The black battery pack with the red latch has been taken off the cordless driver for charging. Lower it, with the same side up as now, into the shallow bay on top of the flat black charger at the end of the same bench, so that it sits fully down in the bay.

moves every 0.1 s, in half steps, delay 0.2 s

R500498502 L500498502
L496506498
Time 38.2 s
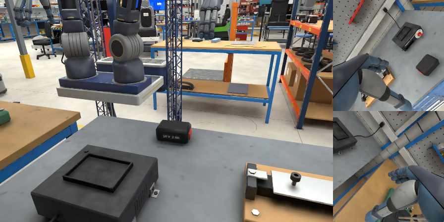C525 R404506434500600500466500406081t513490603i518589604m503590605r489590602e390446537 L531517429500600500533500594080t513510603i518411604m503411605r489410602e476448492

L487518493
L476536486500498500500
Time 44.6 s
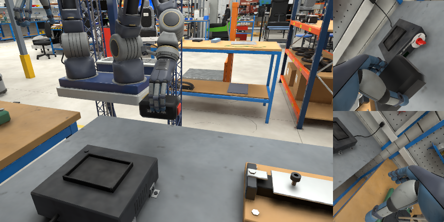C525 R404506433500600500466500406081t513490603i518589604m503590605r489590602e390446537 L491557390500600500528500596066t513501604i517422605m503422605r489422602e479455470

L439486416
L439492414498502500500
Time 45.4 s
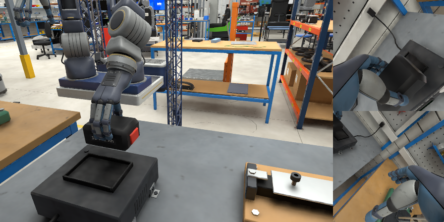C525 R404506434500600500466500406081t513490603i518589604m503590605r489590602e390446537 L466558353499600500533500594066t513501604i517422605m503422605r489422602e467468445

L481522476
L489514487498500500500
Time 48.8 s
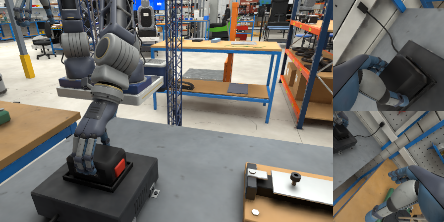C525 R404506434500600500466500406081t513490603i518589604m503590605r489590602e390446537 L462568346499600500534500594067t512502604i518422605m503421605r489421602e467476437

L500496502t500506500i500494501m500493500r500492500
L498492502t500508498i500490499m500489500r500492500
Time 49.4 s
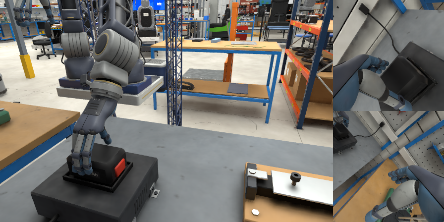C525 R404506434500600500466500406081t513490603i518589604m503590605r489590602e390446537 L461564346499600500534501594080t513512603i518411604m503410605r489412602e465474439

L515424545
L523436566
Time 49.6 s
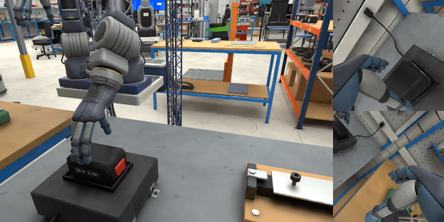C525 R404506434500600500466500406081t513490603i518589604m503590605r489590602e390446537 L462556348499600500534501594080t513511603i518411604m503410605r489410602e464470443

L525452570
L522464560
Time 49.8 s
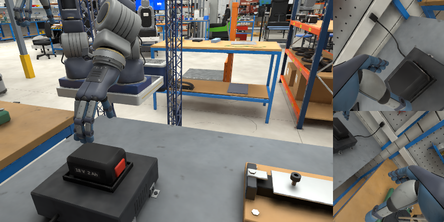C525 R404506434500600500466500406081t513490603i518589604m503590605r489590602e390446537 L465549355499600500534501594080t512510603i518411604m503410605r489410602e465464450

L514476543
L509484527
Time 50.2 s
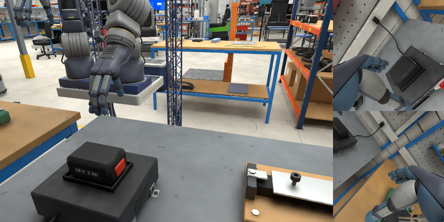C525 R404506434500600500466500406081t513490603i518589604m503590605r489590602e390446537 L468544365499600499534501594080t512510603i518411604m503410605r489410602e466458458

hold
hold
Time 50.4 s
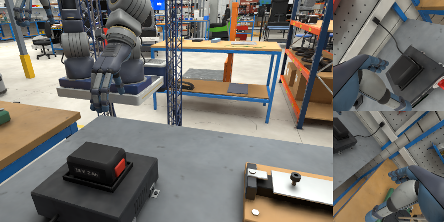C525 R404506434500600500466500406081t513490603i518589604m503590605r489590602e390446537 L468543365499600500534501594080t512510603i518411604m503410605r489410602e466458459

hold
L500498504
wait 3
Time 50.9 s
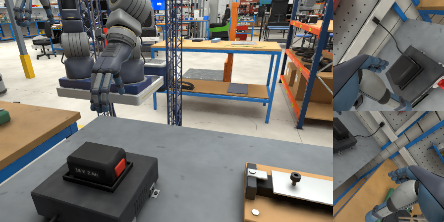C525 R404506434500600500466500406081t513490603i518589604m503590605r489590602e390446537 L468544365499600500534500594080t512510603i518411604m503410605r489410602e466458459

hold
hold
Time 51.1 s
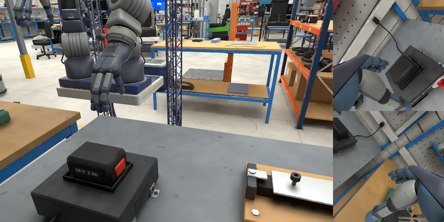C525 R404506434500600500466500406081t513490603i518589604m503590605r489590602e390446537 L468543365499600500534500594080t512510603i518411604m503410605r489410602e466458459

hold
hold
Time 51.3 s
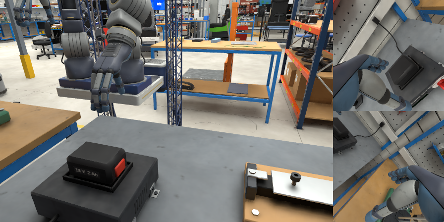C525 R404506434500600500466500406081t513490603i518589604m503590605r489590602e390446537 L468543365499600500534500594080t512510603i518411604m503410605r489410602e466458459

hold
hold
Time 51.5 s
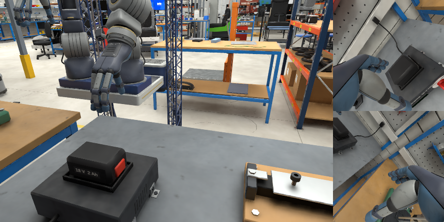C525 R404506434500600500466500406081t513490603i518589604m503590605r489590602e390446537 L468543365499600500534500594080t512510603i518411604m503410605r489410602e466458459

hold
hold
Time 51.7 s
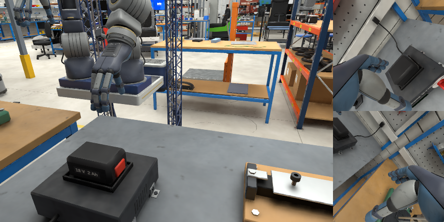C525 R404506434500600500466500406081t513490603i518589604m503590605r489590602e390446537 L468543365499600500534500594080t512510603i518411604m503410605r489410602e466458459

done
